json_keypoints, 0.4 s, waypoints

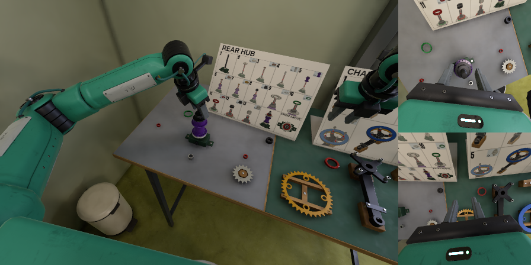R 584 -302 218, 33 -4 -94, -10 -100 1, 33. L 600 109 161, 24 -23 -94, -69 -72 0, 53. Base. Camera 134 16 558, 67 14 -73, 20 -98 0
{"right": {"points": [544.5, -297.6, 331.1, 586.6, -275.9, 217.6, 581.4, -328.7, 218.1]}, "left": {"points": [571.6, 136.9, 274.3, 575.1, 82.6, 161.3, 625.6, 135.6, 161.1]}, "base": [0.0, 0.0, 0.000]}

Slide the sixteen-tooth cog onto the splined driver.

{"right": {"points": [544.9, -298.4, 330.6, 586.9, -276.7, 217.2, 581.8, -329.5, 217.6]}, "left": {"points": [587.2, 68.4, 287.9, 580.6, 11.2, 174.8, 643.9, 63.8, 174.5]}, "base": [0.0, 0.2, 0.000]}
